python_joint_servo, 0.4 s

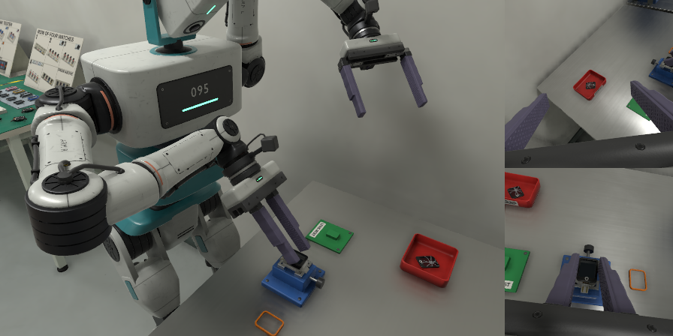R joints 90 26 -95 131 -138 93 98, 461 -47 81, 70 7 -71, 12 -99 1, 31. L joints 169 -16 138 126 -100 -68 59, 458 272 279, 66 -41 -63, -59 -80 -10, 128. Torso joints 315. Base. Camera 726 -462 556, -58 63 -52, 73 68 1
right.servo_j([1.568, 0.458, -1.665, 2.283, -2.405, 1.625, 1.712])
right.gripper.move(0.031)
left.servo_j([2.942, -0.280, 2.401, 2.198, -1.744, -1.181, 1.030])
left.gripper.move(0.128)
torso.move(0.315)
base.move(0.000, 0.000, 0.000)

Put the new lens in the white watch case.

right.servo_j([1.545, 0.467, -1.683, 2.285, -2.443, 1.609, 1.724])
right.gripper.move(0.000)
